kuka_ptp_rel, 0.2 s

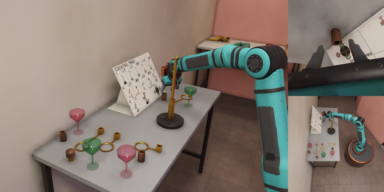R joints 11 18 95 -3 39 6, 904 -167 79, 45 -12 -88, 26 96 0, 62. Camera -118 902 707, 69 -59 -42, -64 -77 4

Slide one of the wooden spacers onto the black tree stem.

PTP_REL {A1 0.00, A2 1.57, A3 -0.20, A4 -0.25, A5 -1.32, A6 -0.09}
